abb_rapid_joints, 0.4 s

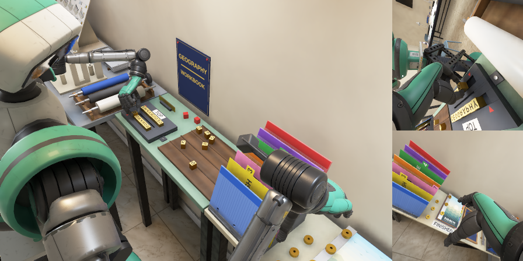R joints -7 64 53 120 75 -97 8, 380 -459 1093, 0 0 -100, 100 0 0, 96, tips 15 -12 123, 21 106 124, 4 106 125, -13 107 122, -28 104 102. L joints 58 61 -60 77 108 -112 -170, 401 337 845, 2 -47 -88, 100 5 0, 7, tips 15 -31 124, 15 -61 125, 7 -45 63, -11 -43 56, -22 -42 50. Torso joints 255. Base. Camera 24 -621 1585, 44 63 -64, 82 -58 0
T_ROB_R: MoveAbsJ [-7.4,63.7,52.7,120.0,75.3,-97.0,8.3], vmax, fine, tool0;
T_ROB_R: g_MoveTo 96.0;
T_ROB_R: Set_thumb [14.9,-12.0,123.1];
T_ROB_R: Set_index [21.1,105.6,124.2];
T_ROB_R: Set_middle [3.9,106.3,125.3];
T_ROB_R: Set_ring [-12.5,106.7,121.6];
T_ROB_R: Set_little [-28.2,104.4,102.2];
T_ROB_L: MoveAbsJ [57.8,60.7,-60.2,76.9,107.8,-111.7,-170.0], vmax, fine, tool0;
T_ROB_L: g_MoveTo 6.8;
T_ROB_L: Set_thumb [15.0,-31.0,124.2];
T_ROB_L: Set_index [15.5,-60.6,125.3];
T_ROB_L: Set_middle [6.9,-44.9,62.5];
T_ROB_L: Set_ring [-10.5,-43.3,55.5];
T_ROB_L: Set_little [-22.2,-42.1,50.5];
Set_torso [255.4];
Set_base [0.0,0.0,0.0];

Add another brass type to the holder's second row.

T_ROB_L: MoveAbsJ [57.0,60.0,-60.5,76.2,107.2,-110.7,-170.5], vmax, fine, tool0;
T_ROB_L: g_MoveTo 0.0;
T_ROB_L: Set_thumb [15.9,-44.8,119.6];
T_ROB_L: Set_index [17.3,-47.5,121.0];
T_ROB_L: Set_ring [-10.8,-43.6,55.4];
T_ROB_L: Set_little [-21.8,-42.1,50.4];
Set_base [0.0,-0.1,0.0];
